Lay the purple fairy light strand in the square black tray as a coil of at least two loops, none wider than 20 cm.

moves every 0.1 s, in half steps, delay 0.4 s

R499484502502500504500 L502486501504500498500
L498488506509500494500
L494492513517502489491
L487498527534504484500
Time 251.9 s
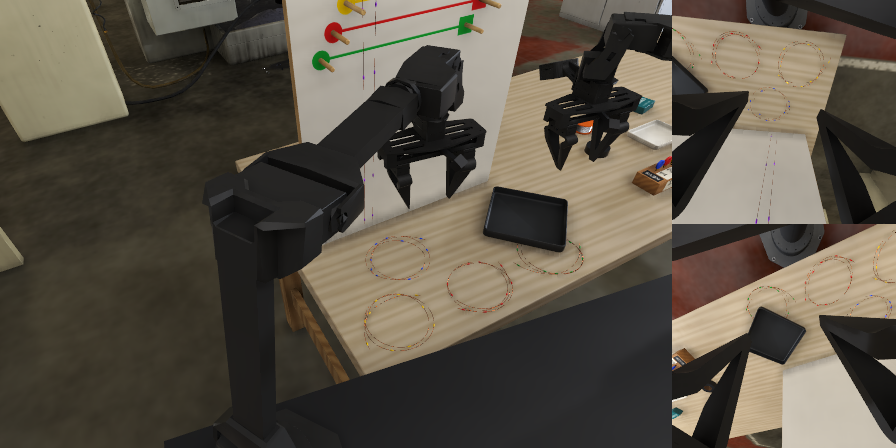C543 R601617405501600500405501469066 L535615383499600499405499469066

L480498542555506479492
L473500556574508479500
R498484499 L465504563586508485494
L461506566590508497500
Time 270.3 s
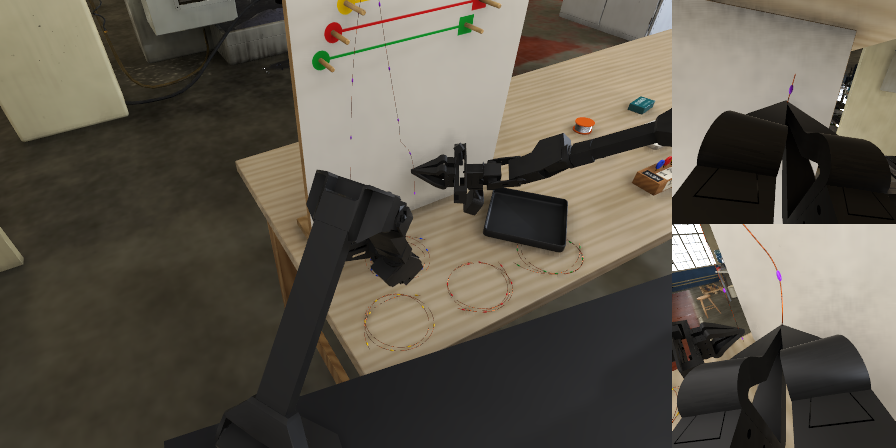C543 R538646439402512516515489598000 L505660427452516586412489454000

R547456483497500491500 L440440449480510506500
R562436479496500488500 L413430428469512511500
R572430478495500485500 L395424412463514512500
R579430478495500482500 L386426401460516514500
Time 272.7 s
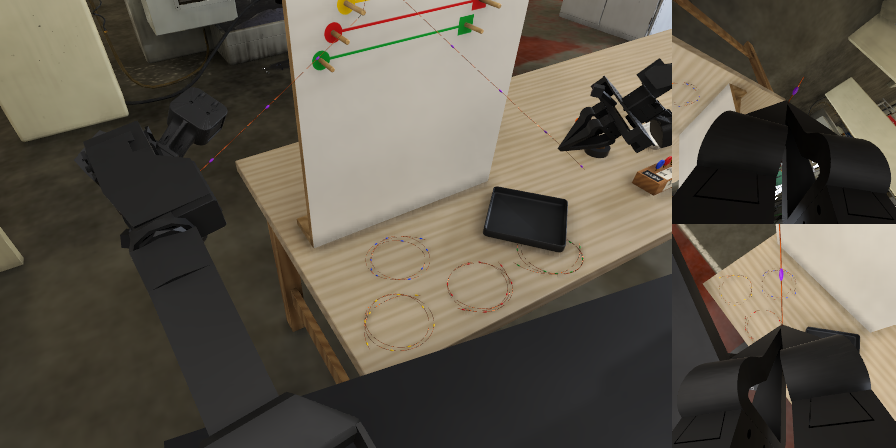C543 R598612409437577512502486599000 L447591354476580556420452535000

R512528529503490456500 L384568502471532515500
R496546546499492451500 L368582518471532515500
R491558554495492453500 L365592526474534514500
R490562558493492457500 L373598529475534512500
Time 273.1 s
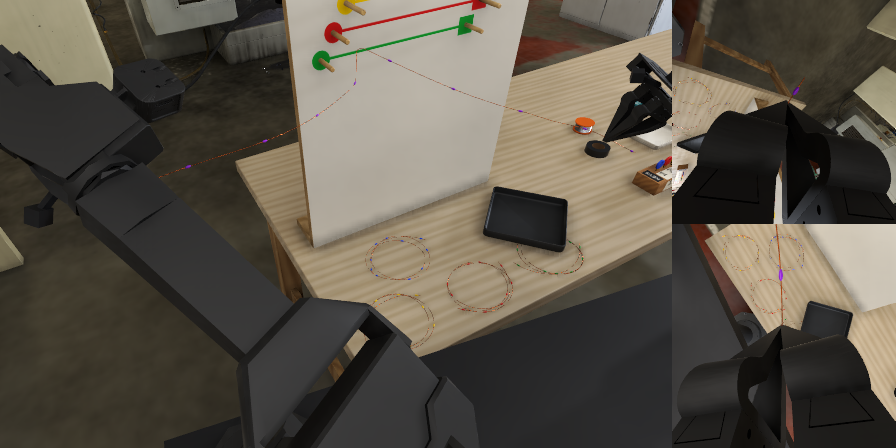C543 R609604401453588512491482598000 L441581342486588545433458561000

R487572559491492463500 L376602531478532512500
R486580561490492467500 L380606533482528510500
R484592561492492476500 L384614534487524508500
R480602563495492482500 L394622533491518506500
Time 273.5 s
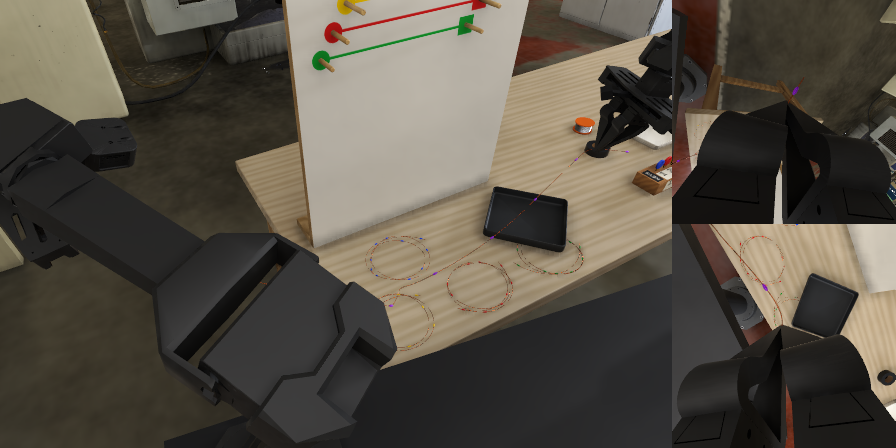C543 R610613407478597508480487597000 L421596344488594533450466579000

R473614566497492491500 L405628531496512507500
R466622569499492497500 L419634528
R464626565502494501500 L430640526
R463628560502494504500 L438644521
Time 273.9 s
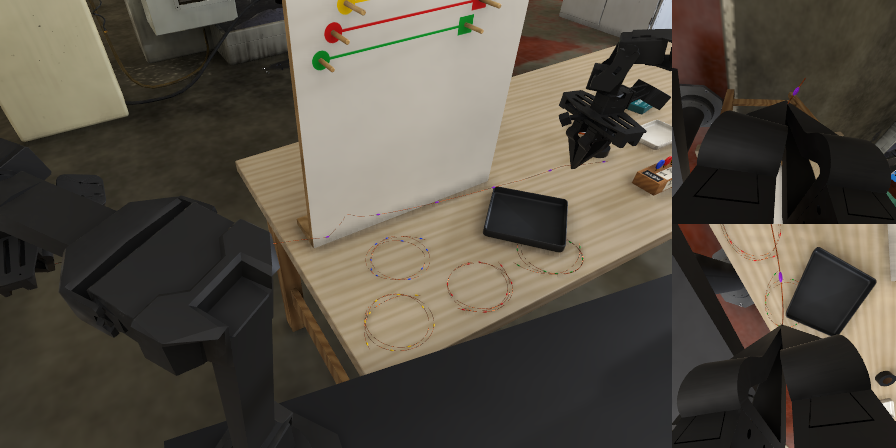C543 R608628415497600501474498596000 L404615350490596524465474590000

R473622556 L441636514
R484614554502500504500 L449624505
R497598548 L459606497
R506584542 L468590491
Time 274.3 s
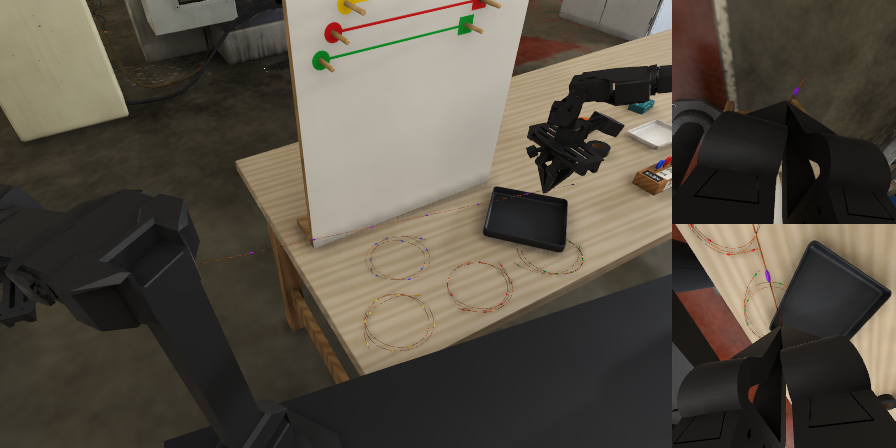C543 R603649423501600499468501595000 L392638355490597523470475592000

R512562539 L474566488
R518544534 L478544486
R520524532501506498500 L480522487
hold
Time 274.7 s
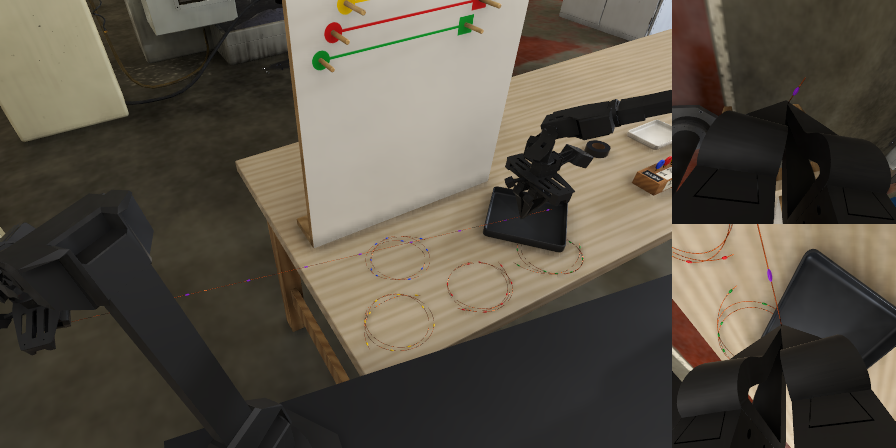C543 R598668426499600499464500593000 L387659358491597523471475593000

R521502530
hold
hold
hold
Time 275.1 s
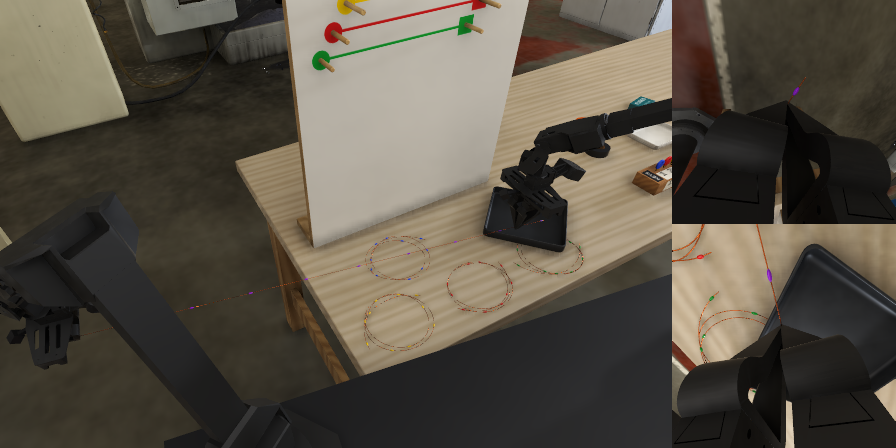C543 R598675427499600500464500593000 L387667359491597523471475592000

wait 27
L477490485
hold
hold
hold
hold
hold
hold
hold
hold
hold
hold
hold
hold
hold
hold
hold
hold
hold
hold
hold
hold
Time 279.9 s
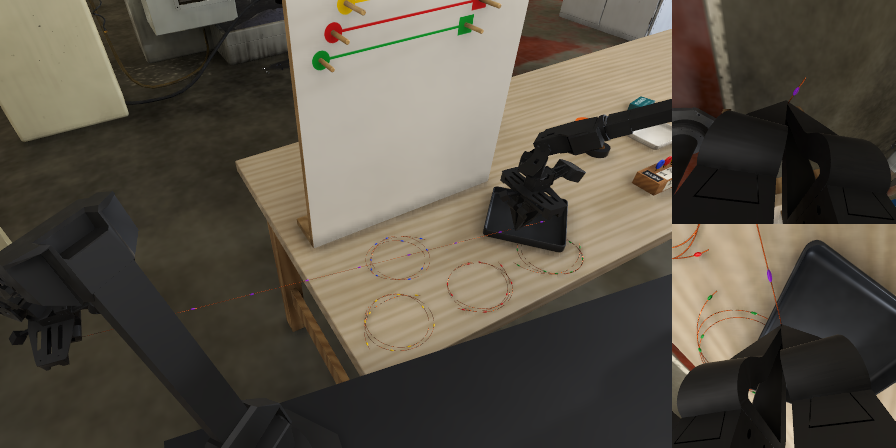C543 R598676427499600499464500593000 L387668359491597523471475592000

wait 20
R518496531 L478488486
R511498527 L495492489
R506500523503506499525 L512494493
R505502522 L515490495
R498502518 L509482501
R492506509
R490510508
R490506508
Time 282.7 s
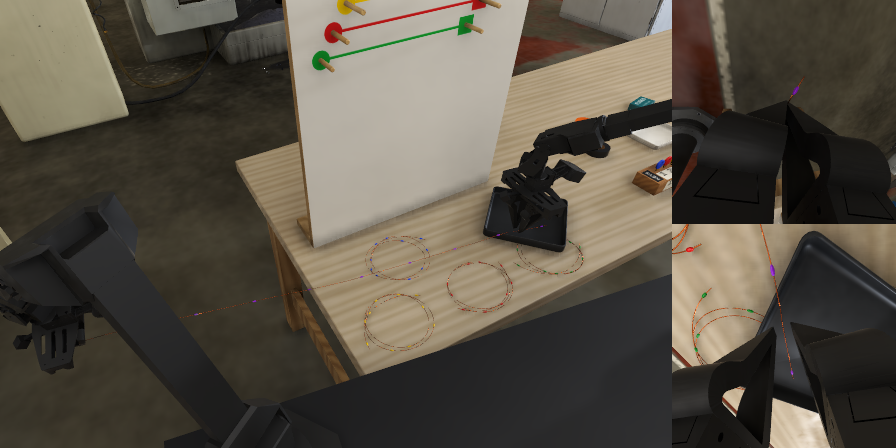C543 R599677428500600499466501594025 L389670357491597522469476592000

hold
hold
R493492507
hold
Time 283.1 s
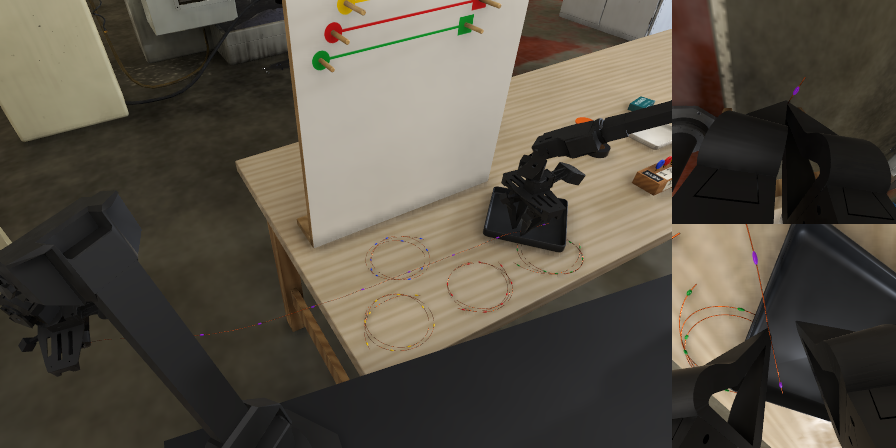C543 R600680429501600499467501594025 L390670357491597522469476592000

hold
hold
hold
hold
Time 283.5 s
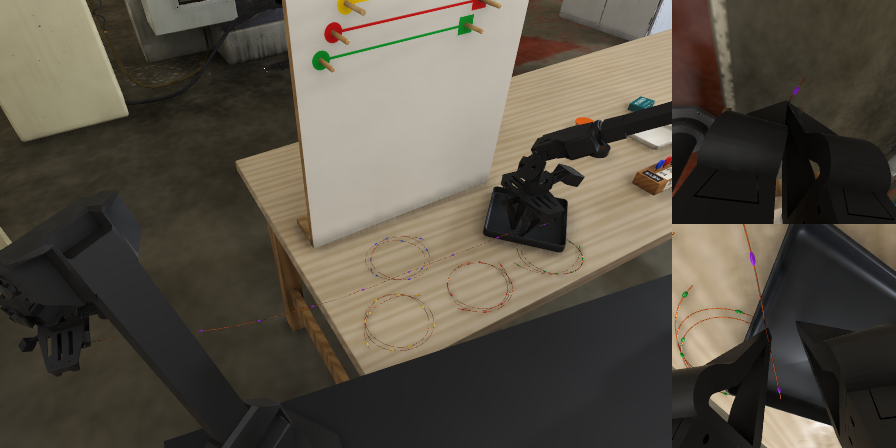C543 R600680429501600500467501594025 L390670357491597522469476592000

hold
hold
hold
hold
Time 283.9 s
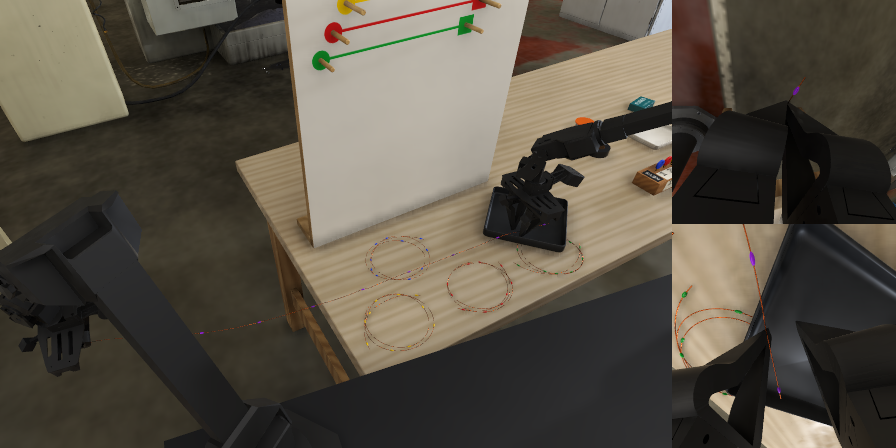C543 R600680429501600500467501594025 L390670357491597522469476592000

R491490506502502504488
R489490505502504504475
hold
R491486503502500504500 L493474507
R493468503502490504500 L491466513
R497450501502474504500 L494456520
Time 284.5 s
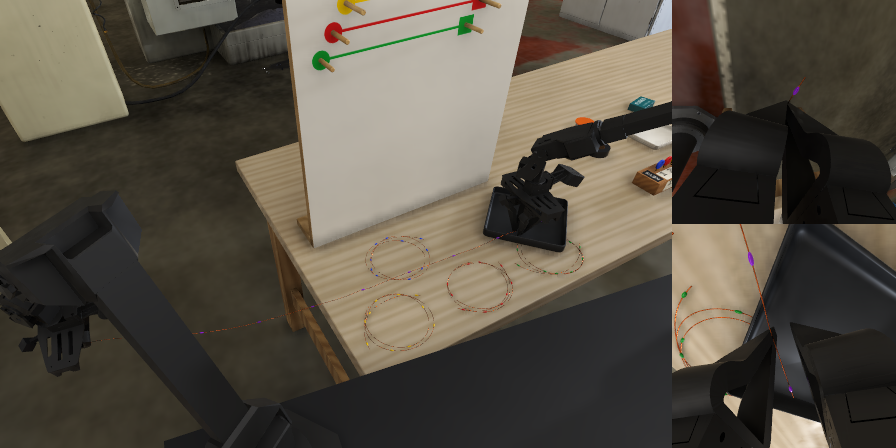C543 R600680429501600500467501594000 L390670357491597522469476592000

R509446501502438504500 L503456524
R519446503502402504500 L513458528
R534456510503376507500 L526464527
R546464518503368507500 L541472525
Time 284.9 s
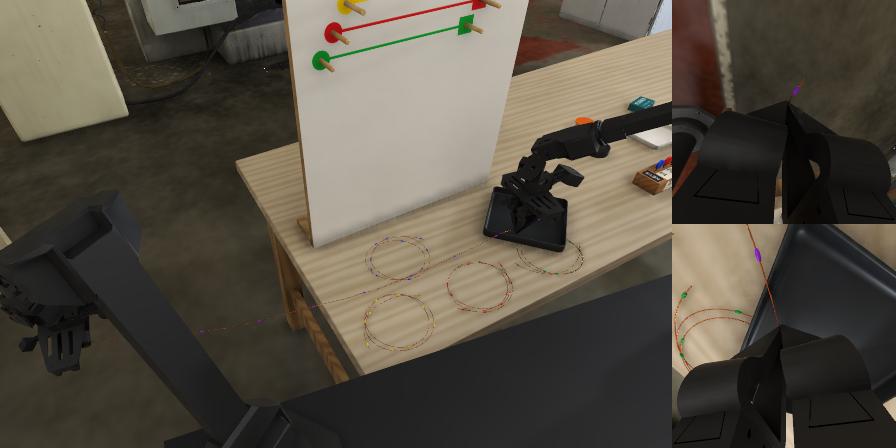C543 R600680429501600499466501594000 L391670357491597522468476592000

R549468530503366507500 L550476526
R548472536503364507500 L554480526
R543476540503364507500 L554480526
R541478544503364507500 L553482528
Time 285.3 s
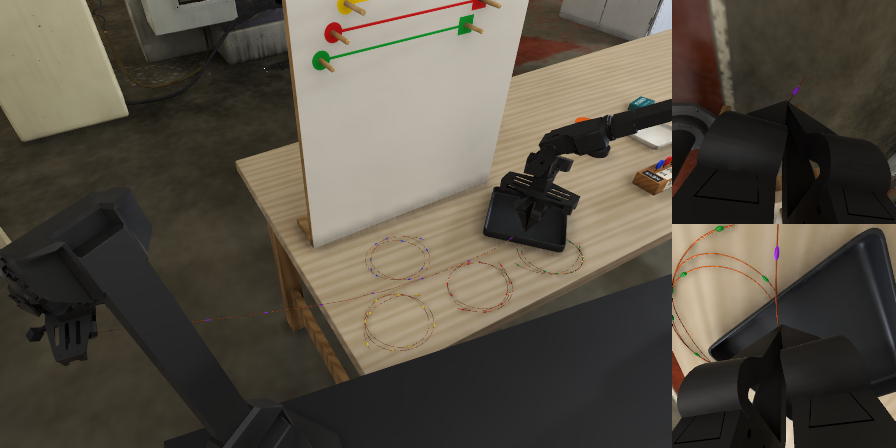C543 R604677428502600499420503560000 L394667360491597522468476592000

R534478546503364507500 L547482526
R527478549503368507500 L541482525
R518482545504386508500 L531484518
R508486539504410508500 L522486514
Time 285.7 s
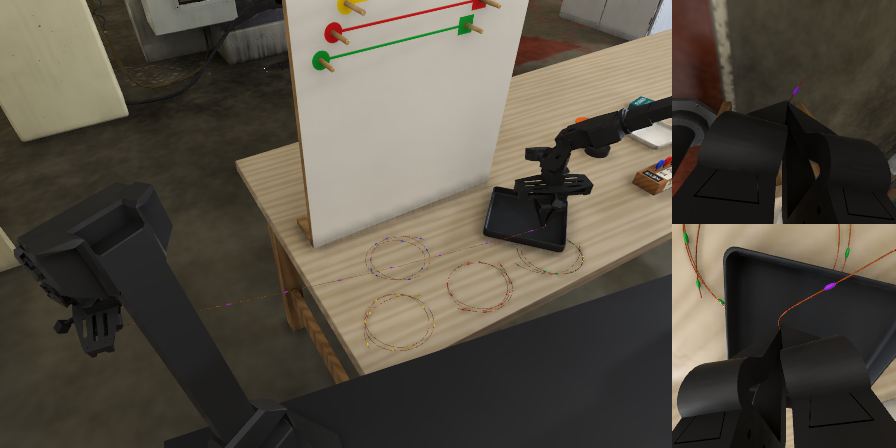C543 R613677432502600498401502483000 L404667363491597522468476592000

R500494529506446506500 L512488510
R497502519504476505500 L506490509
R496518514502508504500 L506488509
R498530511503526502500 L508486510
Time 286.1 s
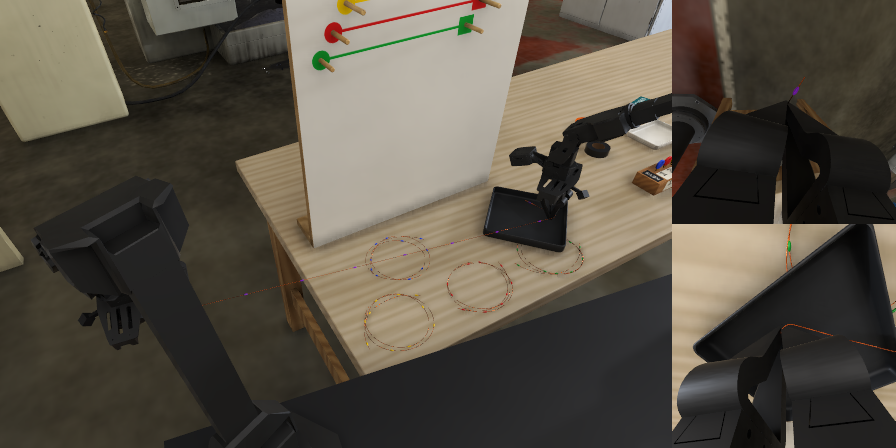C543 R618678438502600499439500421000 L411668366491597522469476592000

R497524508502528501500 L506484509
L502482508
hold
R498504503
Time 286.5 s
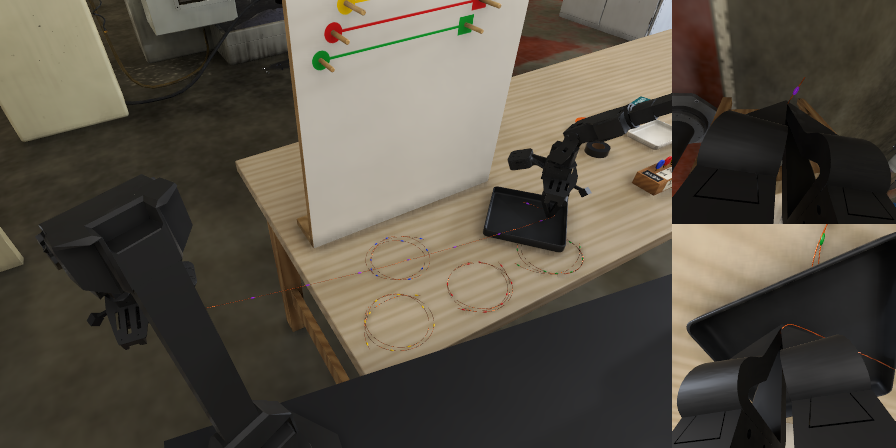C543 R619680440501600499450500413000 L414669367490597522469476592000

hold
hold
hold
R498482503502502501522
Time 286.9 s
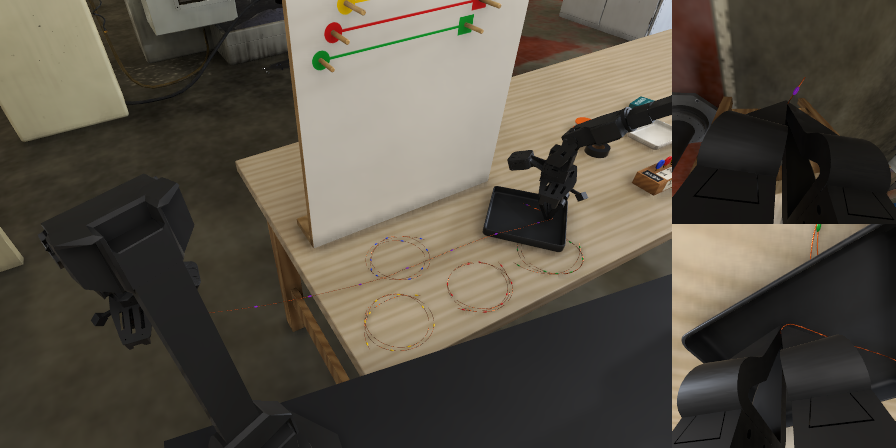C543 R619681441500600500442500418000 L415669367490597522469476592000

R498458503502504501500
R494432506501518503500
R490408512502534504500
R479404517506564506500
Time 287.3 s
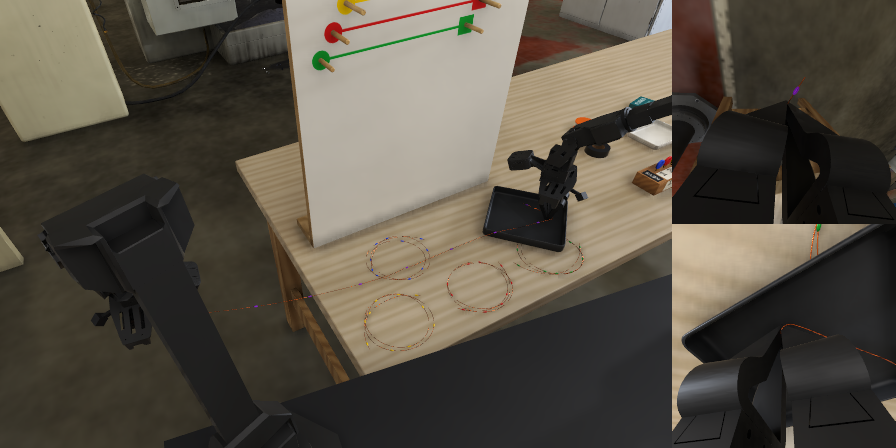C543 R619681441500600500442500418000 L415669367490597522469476592000

R474416514506590506500
R463440502506614506500
R447456489506626506500
R430466475508632506500
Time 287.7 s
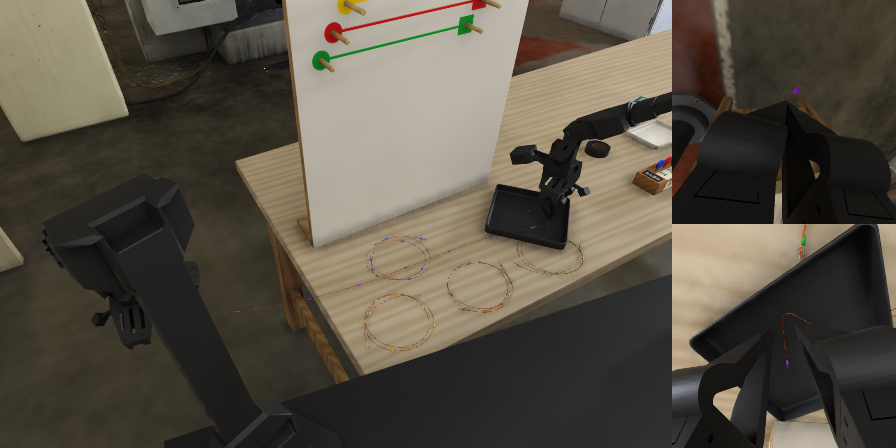C543 R619676440502600498433500426022 L415669367490597522469476592000

R419478466507634504500
R422494463505634503500
R429508463502634504500
R439514469502628504500
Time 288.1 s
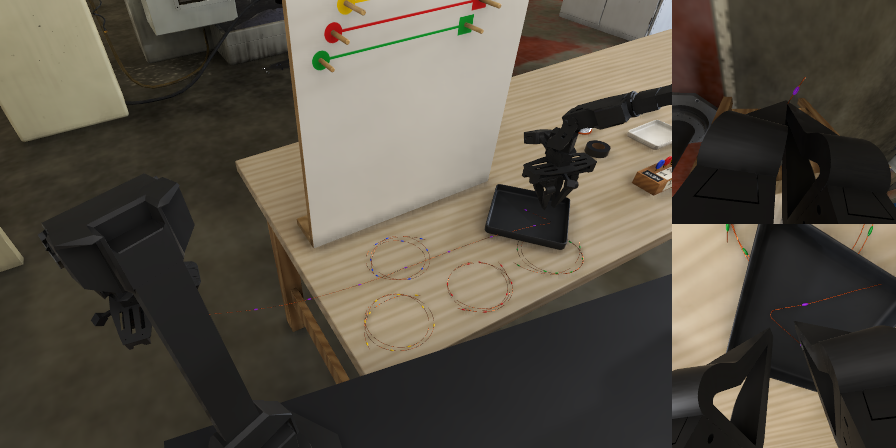C543 R616670439502600498401501484022 L415669367490597522469476592000

R449514476502620504500
R459510485502596504500
R469504492502570504500
R479498498502540504500
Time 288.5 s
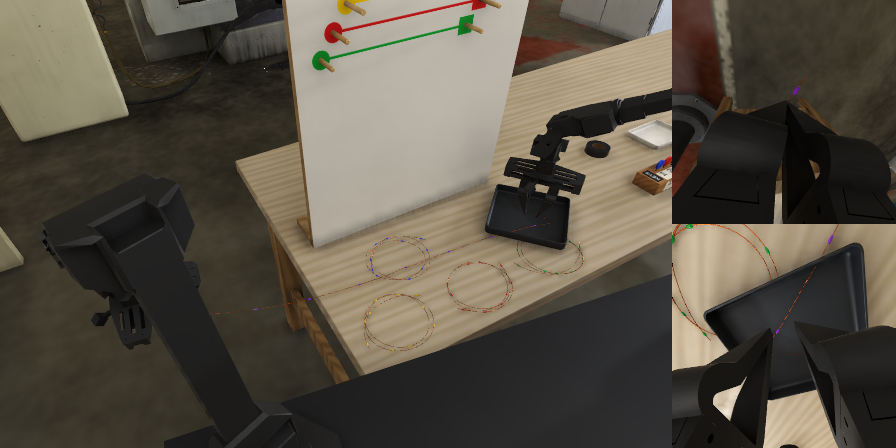C543 R605671433501600500420501560022 L415669367490597522469476592000

hold
hold
hold
R490486515 L497466508
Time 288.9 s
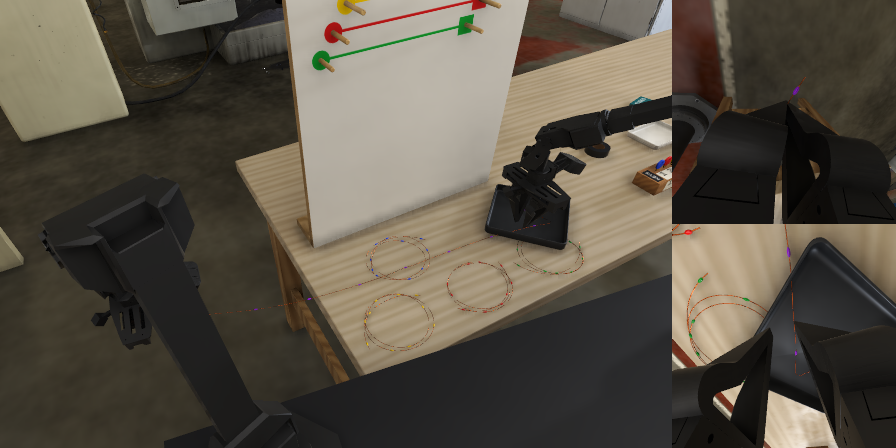C543 R600674430501600499462501593022 L415669367490597522469476592000

R495482523 L499448509
R496482524 L508412510
L513378513
L514348519
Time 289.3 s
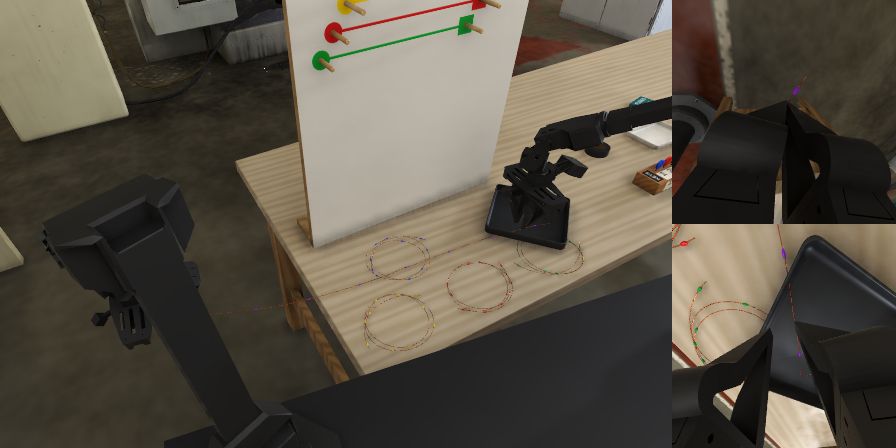C543 R600675430501600499467501594022 L415669367490597522469476592000

L515334522
L517334521
L519334518
L517334514
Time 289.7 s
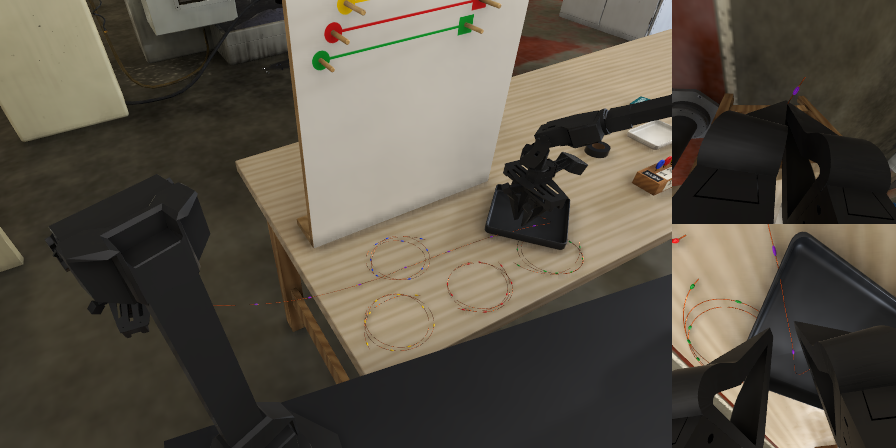C543 R601674432501600500467501594022 L417659367491597521468477592000

L517332511
L513340509
L514354507
L513384506
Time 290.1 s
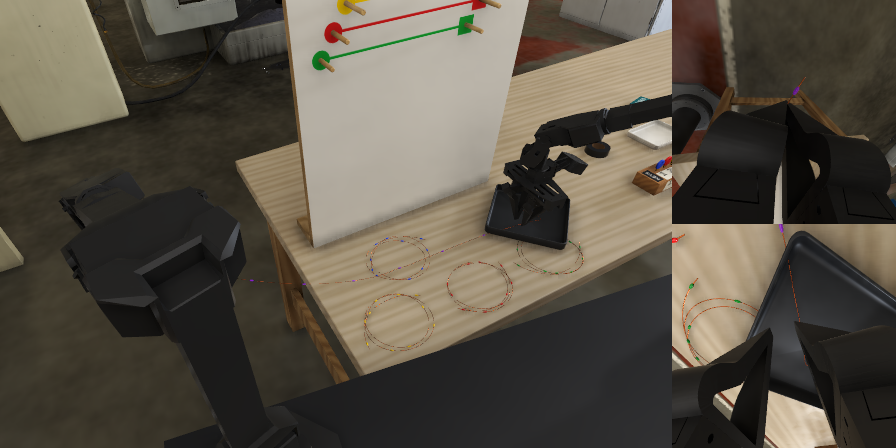C543 R601674432501600500467501594022 L420636369490597521468477592000

L510416507
L505452503
L499484502
L494520498
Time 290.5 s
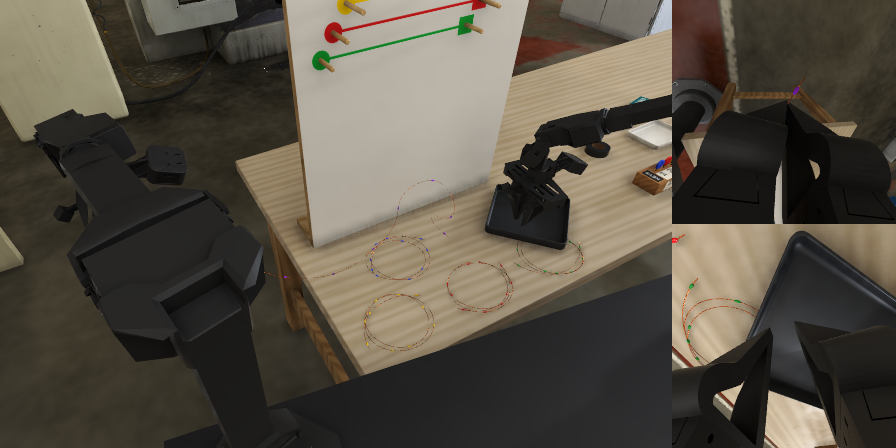C543 R601674432501600500467501594022 L423615370490597521469477592000

L489550498
L486574496
L483586496
L483594496
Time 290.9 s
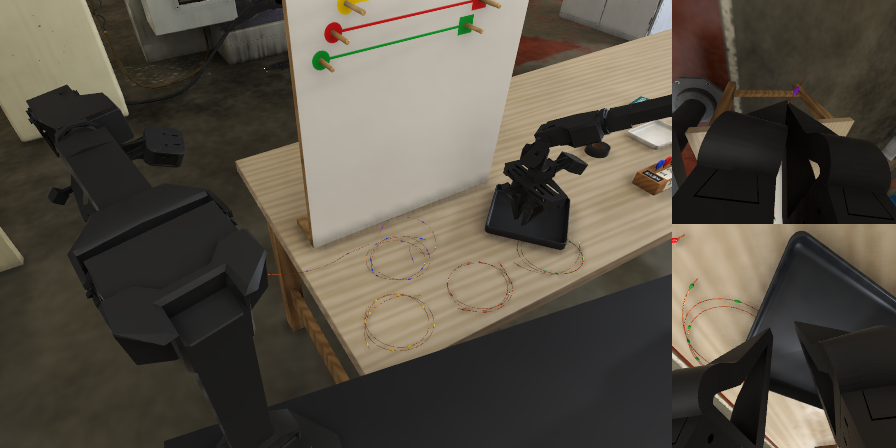C543 R601674432501600500467501594022 L424611371490597522469476592000

L483598496
L483596496
L483598496
L483600496
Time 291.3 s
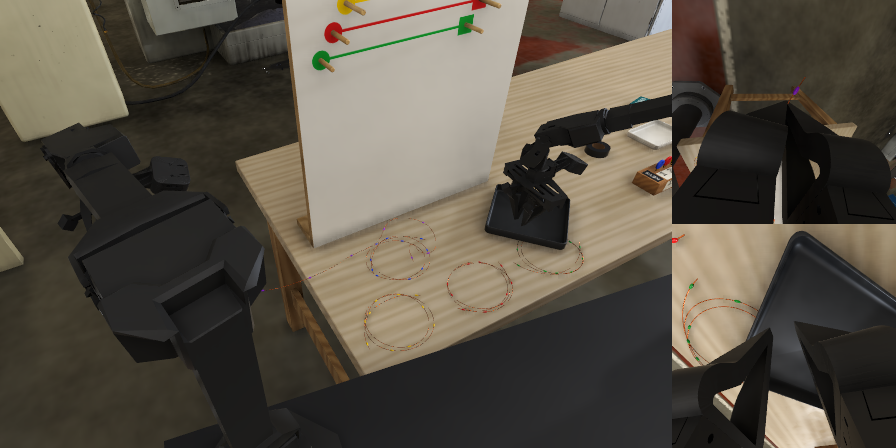C543 R601674432501600500467501594022 L422623370489597523470475592000

L485602497
L483598496
L483590496
L483582496
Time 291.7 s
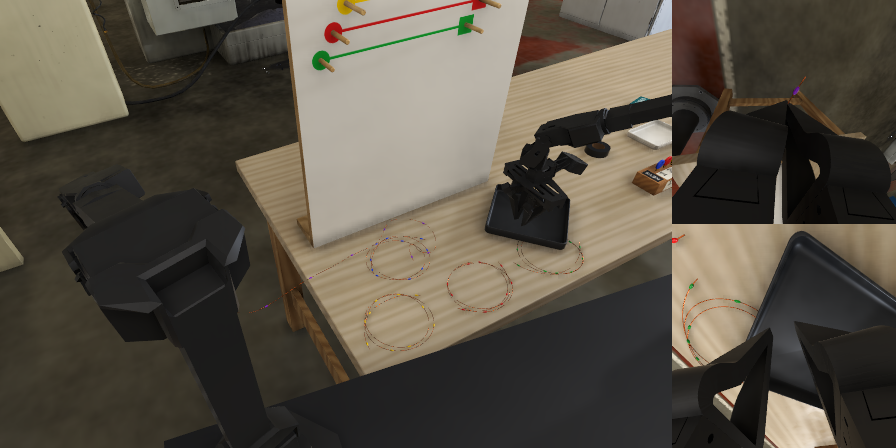C543 R601674432501600500467501594022 L419639369489597523470475592000

L486572496
L488560497
L487548498
L488534499
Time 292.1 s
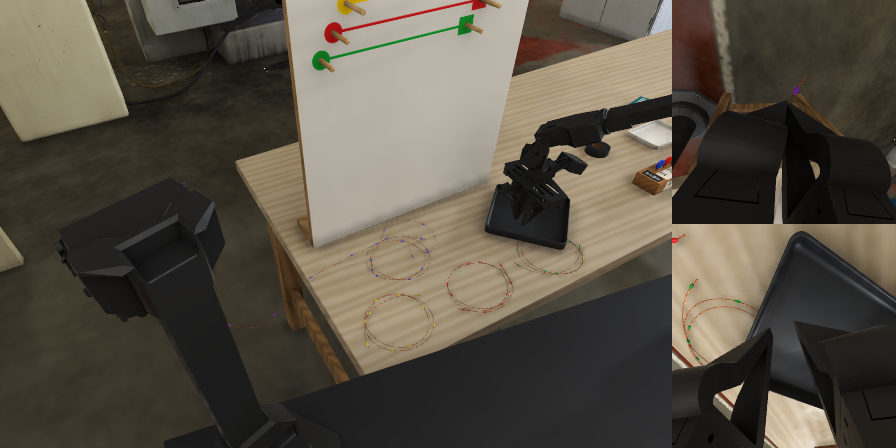C543 R601674432501600500467501594022 L417655369489597523470475592000

L491522499
hold
L496504499
hold
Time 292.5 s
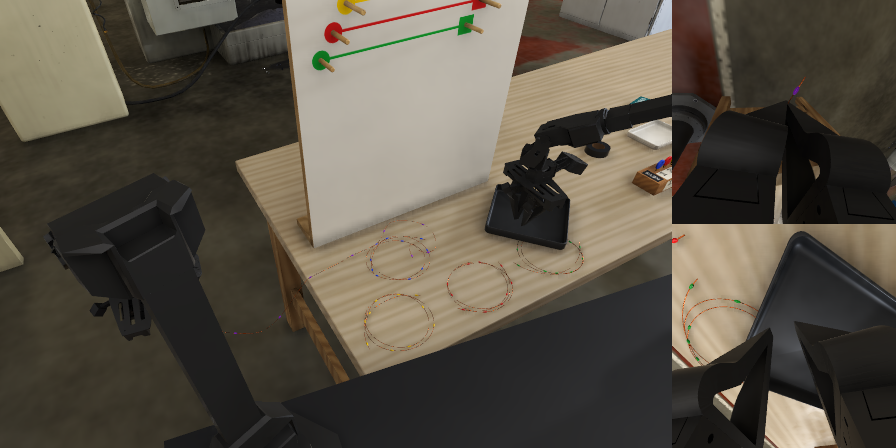C543 R601674432501600500467501594022 L415665368489597523470475592000

hold
R488472504
R480452501502498504500
R460420495505492511500
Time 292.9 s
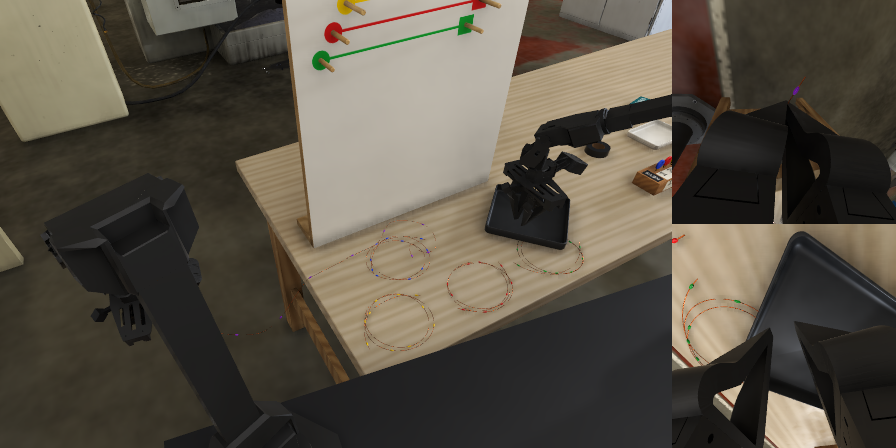C543 R601674432501600500467501594022 L415667368489597523470475592000

R438394488511484519500
R417392481518468534500
R403410477525456545500
R397440478529450555500
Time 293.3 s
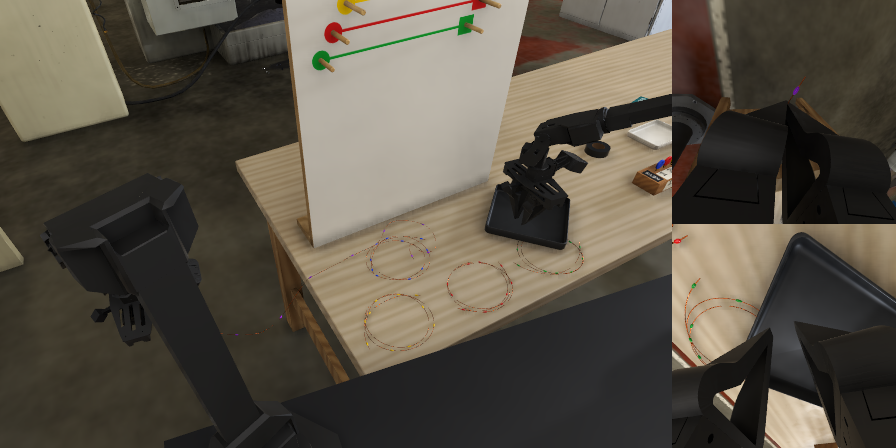C543 R600673432502600499467502594022 L415667368489597523470475592000

R403464477527448556500
R404472478529450558500
R404472478528450559500
R402470474524450561500
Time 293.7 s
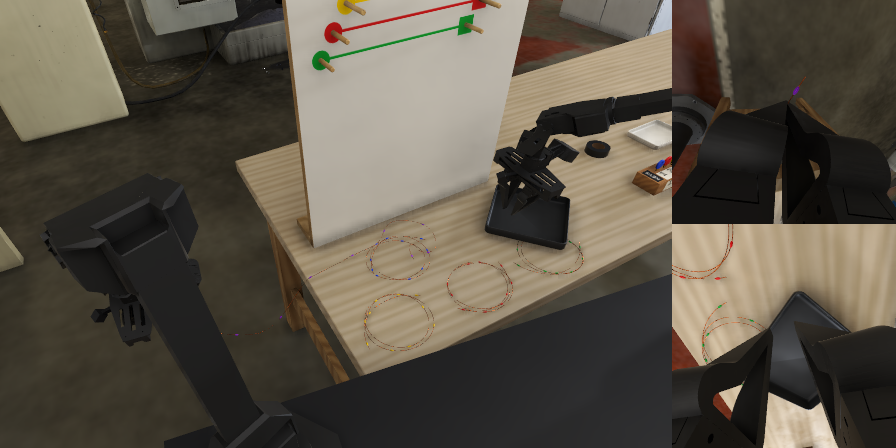C543 R590663429488599506451489586022 L415667368489597523470475592000

R403468472521452562500
R414472474517460557500
R428486479513470549500
R437494480509476544500
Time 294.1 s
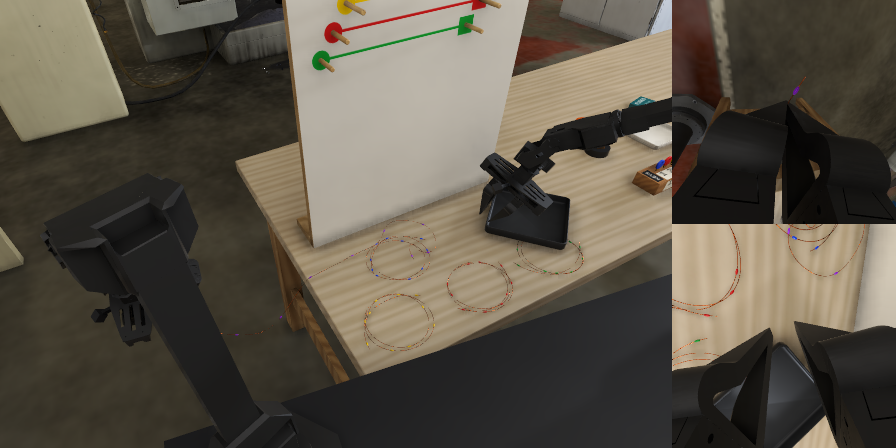C543 R576665425458590511434462565022 L415668368489597523470475592000

R435498479506478542500
R429502477505478544500
R422508477502480544500
R410518481501482542500
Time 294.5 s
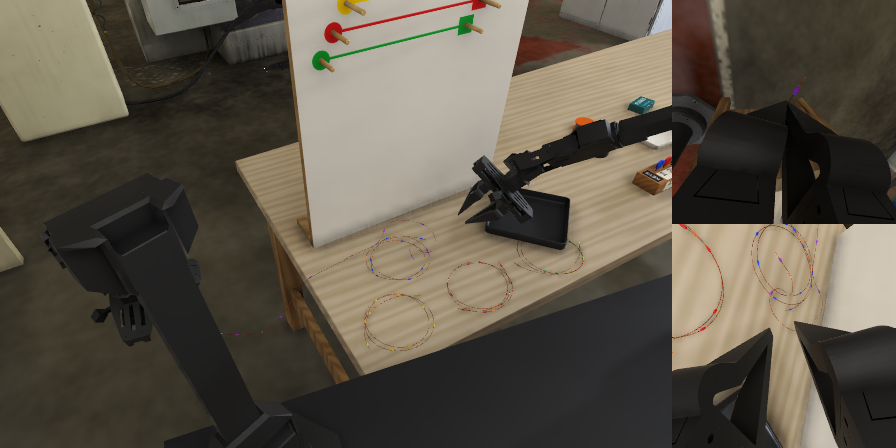C543 R563662421432573506434435538022 L415668368489597523470475592000

R410528484500488533500
R426528489
R448516492498496513500
R466500497
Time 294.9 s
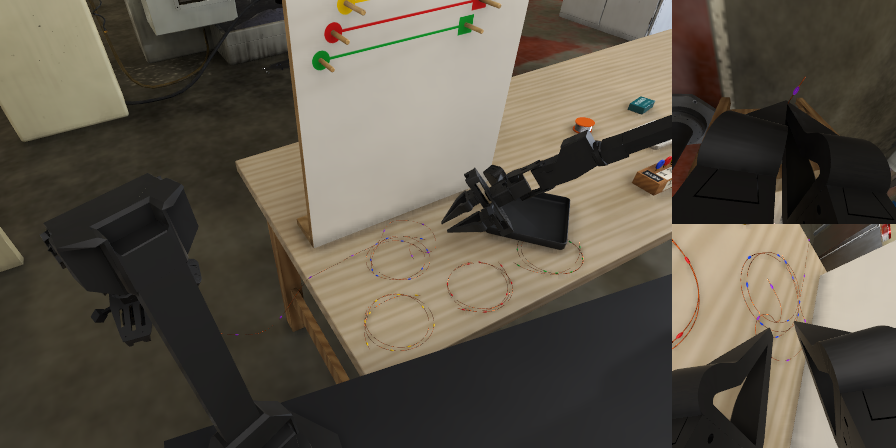C543 R553666417418557498444421523022 L415668368489597523470475592000

hold
hold
hold
R488478499503498499500
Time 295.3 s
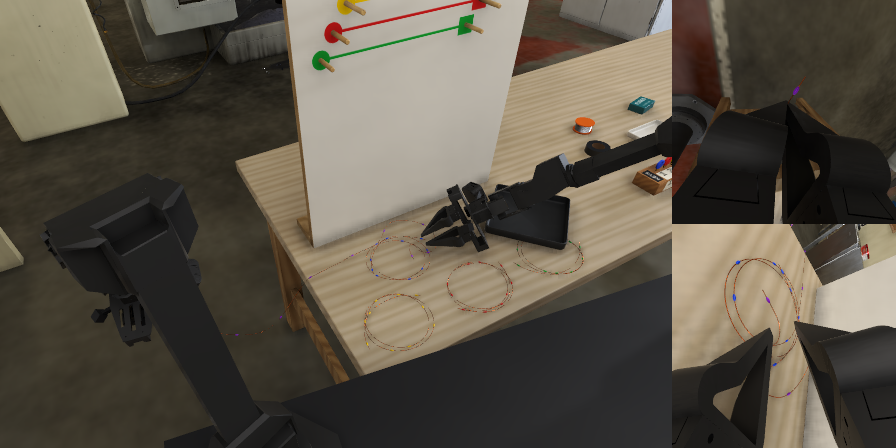C543 R543673416413549494451416522022 L415668368489597523470475592000

R488480499504496493500
R488480497509494482500 L496496502
R484478492515492474500
R481476490518488469500
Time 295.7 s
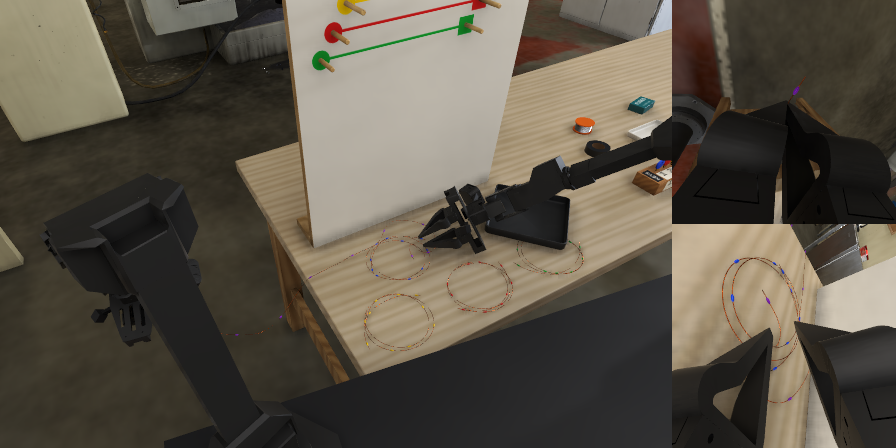C543 R543674416413549494451416522022 L415668368489597523470475592000

R476472489522486467500
R471478493524484470500
R469496496522484474500
R468512498519488482500
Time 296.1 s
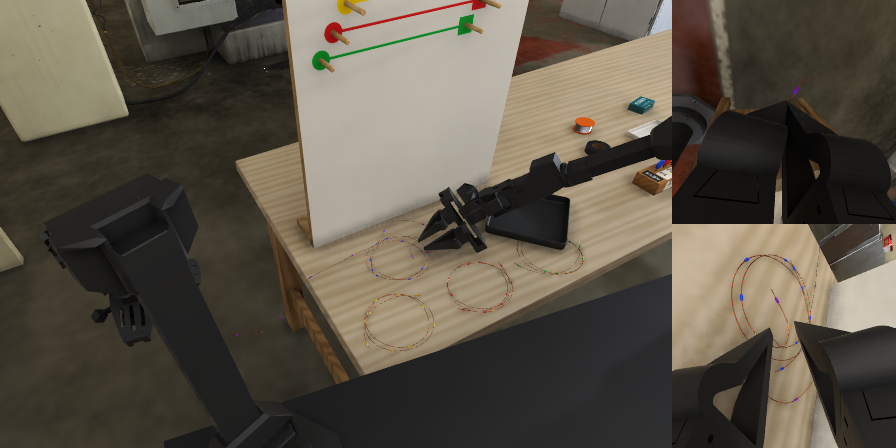C543 R543676415420560492440423523022 L415668368489597523470475592000

R467514500513492492500
R468506501
R473498501
R477490502502498504500
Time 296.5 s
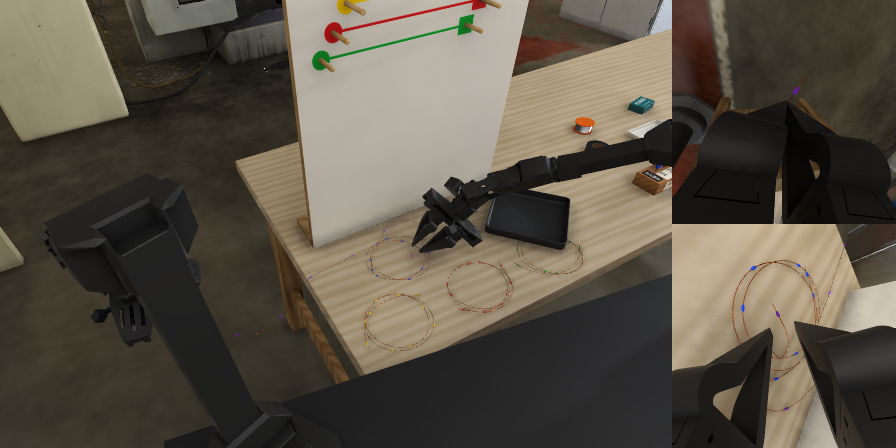C543 R539676413433574493426434514022 L415668368489597523470475592000

hold
hold
hold
R490482501502500504492
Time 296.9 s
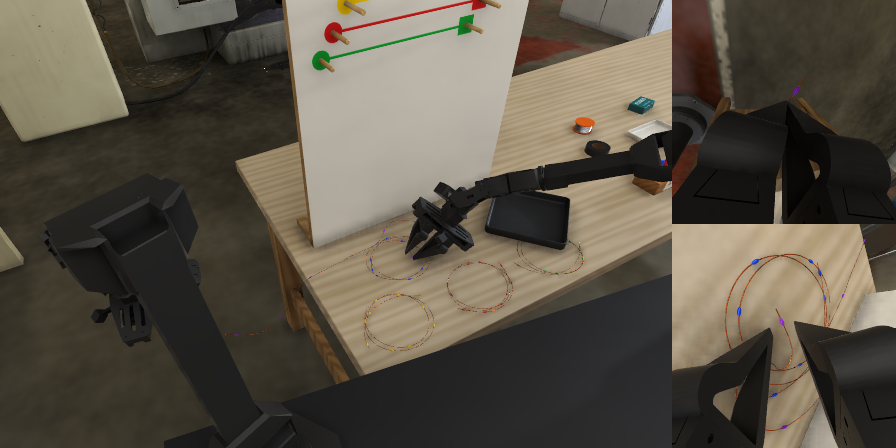C543 R536681413436577494423437510022 L415668368489597523470475592000

R491480503
R489478505502498504485
hold
hold
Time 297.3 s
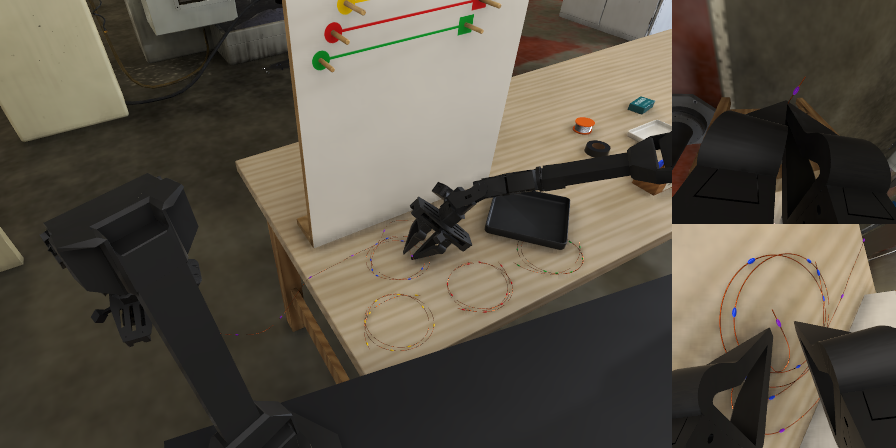C543 R536681413436577494423437510022 L415668368489597523470475592000

R491478506
hold
R493472507 L494492501
R494464506 L494486501
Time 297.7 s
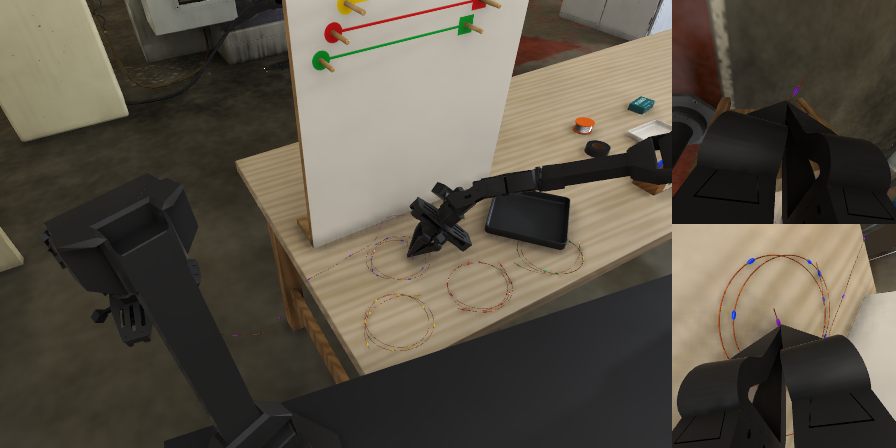C543 R536681413436577494423437509000 L415668368489597523470475592000

R498446503 L493476500
R503424502 L491466499
R509394501507498504500 L487454501
R513368502514492504500 L482444505
